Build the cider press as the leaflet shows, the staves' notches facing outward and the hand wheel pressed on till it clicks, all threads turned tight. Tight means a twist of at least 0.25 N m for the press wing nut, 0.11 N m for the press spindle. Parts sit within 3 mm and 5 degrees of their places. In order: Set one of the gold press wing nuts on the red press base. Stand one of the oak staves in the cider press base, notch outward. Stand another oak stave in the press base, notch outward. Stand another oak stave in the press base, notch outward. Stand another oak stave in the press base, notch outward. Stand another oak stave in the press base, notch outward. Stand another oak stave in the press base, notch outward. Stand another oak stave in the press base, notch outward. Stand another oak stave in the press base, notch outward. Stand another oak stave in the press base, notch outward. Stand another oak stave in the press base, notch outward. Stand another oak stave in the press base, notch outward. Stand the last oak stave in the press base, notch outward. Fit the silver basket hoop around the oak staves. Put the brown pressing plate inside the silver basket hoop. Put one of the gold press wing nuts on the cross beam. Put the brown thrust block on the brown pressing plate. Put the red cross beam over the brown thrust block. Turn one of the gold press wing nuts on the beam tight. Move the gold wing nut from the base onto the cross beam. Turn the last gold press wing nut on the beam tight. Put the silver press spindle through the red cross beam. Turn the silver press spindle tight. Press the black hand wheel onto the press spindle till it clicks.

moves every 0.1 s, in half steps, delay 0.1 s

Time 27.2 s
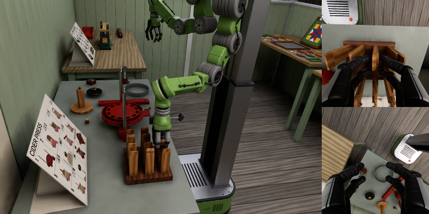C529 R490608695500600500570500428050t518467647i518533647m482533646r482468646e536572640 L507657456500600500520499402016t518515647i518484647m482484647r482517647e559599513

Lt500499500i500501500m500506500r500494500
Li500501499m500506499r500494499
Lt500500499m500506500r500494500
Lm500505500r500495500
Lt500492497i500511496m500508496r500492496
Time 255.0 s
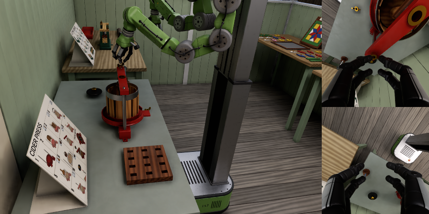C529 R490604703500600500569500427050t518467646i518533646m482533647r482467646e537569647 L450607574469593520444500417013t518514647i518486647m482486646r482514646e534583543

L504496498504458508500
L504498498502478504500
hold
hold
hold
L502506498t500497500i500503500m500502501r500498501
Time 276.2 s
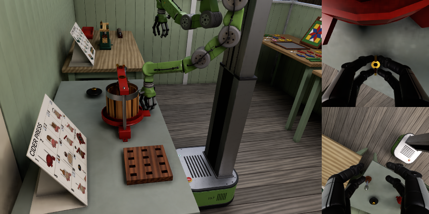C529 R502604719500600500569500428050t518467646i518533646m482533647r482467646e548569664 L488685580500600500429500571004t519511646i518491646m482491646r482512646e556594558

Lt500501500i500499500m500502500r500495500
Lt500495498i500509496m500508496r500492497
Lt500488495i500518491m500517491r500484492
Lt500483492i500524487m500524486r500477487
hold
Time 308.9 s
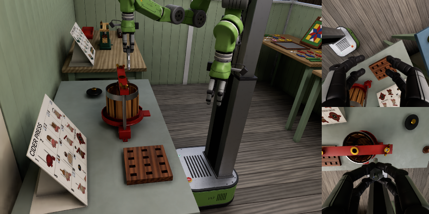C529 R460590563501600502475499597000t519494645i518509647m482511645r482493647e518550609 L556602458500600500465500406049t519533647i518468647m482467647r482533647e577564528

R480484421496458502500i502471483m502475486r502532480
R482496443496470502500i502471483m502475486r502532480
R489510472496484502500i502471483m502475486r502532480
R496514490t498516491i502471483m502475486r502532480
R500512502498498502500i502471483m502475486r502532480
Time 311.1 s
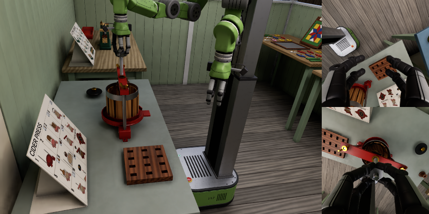C529 R455590544500600500443500582000t519494645i518509647m482511645r482493647e511542596 L556602458500600500465500406049t519533647i518468647m482467647r482533647e577564529

Ri502471483m502475486r502532479
Ri502471483m502475486r502532479
R504498504i502471483m502475486r502532479
R506500504498500500500i503471483m503475486r502532479
R506504502i503471483m503475486r502532479
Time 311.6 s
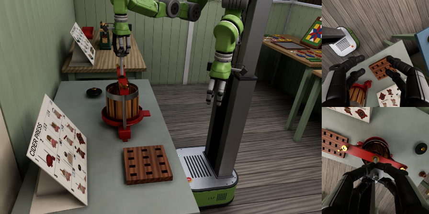C529 R455590544500600500443500582000t519494645i518509647m482511645r482493647e511541596 L556602458500600500465500406049t519533647i518468647m482467647r482533647e577564529

R504504504i503471483m503475486r502532479
R502502504i503471483m503475486r503532479
R502502504t497516491i503471483m503475486r503532479
R504504502i503471483m503475486r503532479
R504506502i503471483m503475486r503532479
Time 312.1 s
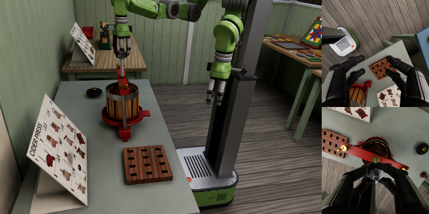C529 R456592544500600499443500582000t519494645i518509647m482511645r482493647e511543597 L556602458500600500465500406049t519533647i518468647m482467647r482533647e577564529

R502506504i503471483m503475486r503532479
R502504504i503471483m503475486r503532479
R502502504i503471483m503475486r503532479
Ri503471483m503475486r503532479
Ri503471483m503474486r503532479
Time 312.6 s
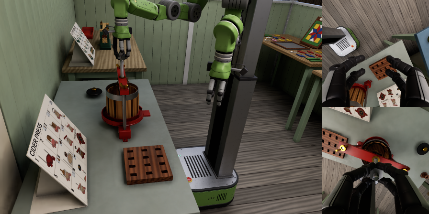C529 R456594544500600499443500582000t519494645i518509647m482511645r482493647e511544597 L556602458500600500465500406049t519533647i518468647m482467647r482533647e577564529

Ri503471483m503475486r503532479
Ri503471483m503475486r503532479
R502498502500514502500i503471483m503474486r503532479
R502498502500540502500i503471483m503474486r503532479
R502498502500572500500i503471483m503474486r503532479
R502498502500600500500i503471483m503474486r503532479
R502498502500618500500i503471483m503474486r503532479
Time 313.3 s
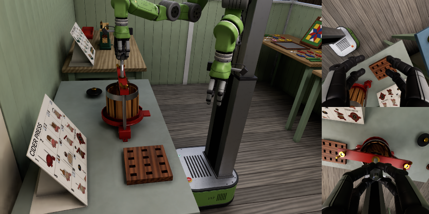C529 R456594544499600500467500594000t519494645i518509647m482511645r482493647e511545596 L556602458500600500465500406049t519533647i518468647m482467647r482533647e577564529

R502498502500624500500i503471483m503474486r503532479
R502498502500626500500i503471483m503474486r503532479
R502498504500626500500i503471483m503474486r503532479
R502498504500624500500i503471483m503474486r503532479
R502498504500624500500i503471483m503474486r503532479
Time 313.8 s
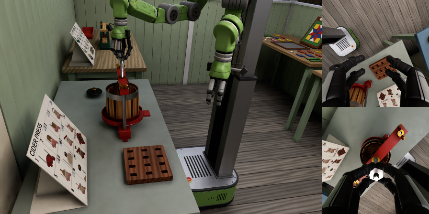C529 R455594544500600501567499574000t519494645i518509647m482511645r482493647e510549595 L556602458500600500465500406049t519533647i518468647m482467647r482533647e577564529

R502498504500624500500i503471483m503474486r503532479
R502498502500624500500i503471483m503474486r503532479
R502498502500624500500i503471483m503474486r503532479
R504498502500624500500i503471483m503474486r503532479
R504498502500624500500i503471483m503474486r503532479
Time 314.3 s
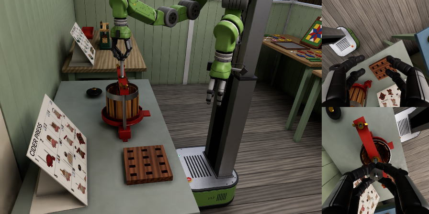C529 R455594544501600500596500474000t519494645i518509647m482511645r482493647e509553595 L556602458500600500465500406049t519533647i518468647m482467647r482533647e577564529

R504498502500624498500i503471483m503474486r503532479
R504498502500624498500i503471483m503474486r503533479
R504498502500624498500i503471483m503474486r503533479
R504498502500624500500i503471483m503474486r503533479
R504498502500624500500i503471483m503475486r503533479
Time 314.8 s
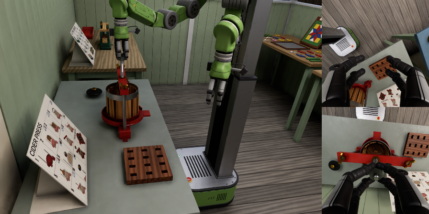C529 R456595544501600500521500402000t519494645i518509647m482511645r482493647e508556595 L556602458500600500465500406049t519533647i518468647m482467647r482533647e577564528

R504498502500624498500i503471484m503475487r503533479
R504498502498624498500i503471484m503474487r503533479
R504498502498626500500i503471483m503474486r503533479
R504498500500626500500i503471483m503474486r503533479
R502498500500620498500i503471484m503474486r503533479
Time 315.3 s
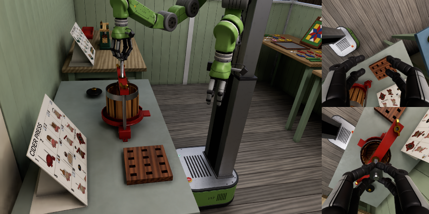C529 R456595544500600499416499446000t519494645i518509647m482511645r482493647e509558595 L556602458500600500465500406049t519533647i518468647m482467647r482533647e577564528

R502498500498608498500i503471484m503474486r503533479
R502496502498580500500i503471484m503474486r503533479
R502492502498540500500i503471484m503474486r503533479
R502490502i503471484m503474486r503533479
Ri503471484m503474486r503533479
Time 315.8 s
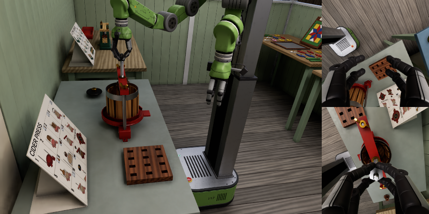C529 R456595544500600499401500511000t519494645i518509647m482511646r482493647e509559595 L556602458500600500465500406049t519533647i518468647m482467647r482533647e577564528

Ri503471484m503474486r503533479
Ri503471483m503474486r503533478
Ri503471483m503474486r503533478
Ri503471483m503474486r503533478
Ri503471484m503474486r503533479
R502490502500500500500t497519489i503466478m503470482r503536474
R500494502i503465478m503469482r503537474
R500498502502500500500t499510495i502481491m502483492r502521489
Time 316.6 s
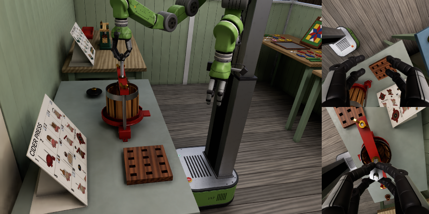C529 R456595544501600499401501512000t519494645i518509647m482510645r482493647e509558595 L556602458500600500465500406049t519533647i518468647m482467647r482533647e577564529

Rt501500500i500500501m500500501r500501500
Rt500499500i500501500m500501500r500499500
Rt499499500i500502500m500502500r500499500
Rt499498499i500502499m500502499r500499499
Ri500503500m500503500r500499499
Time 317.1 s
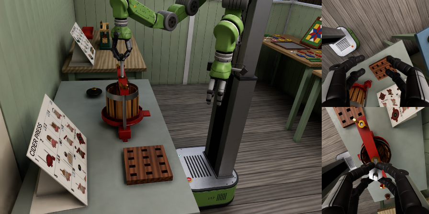C529 R456595544500600500401500512003t519491646i518511647m482512646r482490648e508557594 L556602458500600500465500406049t519533647i518468647m482467647r482533647e577564528

Rt499491500i500510499m500510500r500490498
Rt499486500i500514499m500515500r500486498
Rt499485501i500509500m500510501r500486498
Rt500494500i500504500m500503500r500493499
R504500506500480500500t500497500i500503500m500503500r500496500
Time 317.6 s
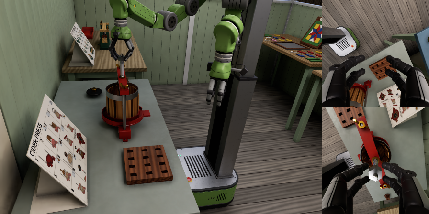C529 R456595544500600500401500512031t518476646i518523647m482525646r482476646e508557594 L556602458500600500465500406049t519533647i518468647m482467647r482533647e577564529

R502498506500448500500t500494500i500507500m500506500r500494501
R502498506498416500500i500507500m500505501r500495501
R502498504498392500500m500503500
R502498504500380500500
R502498504500376502500
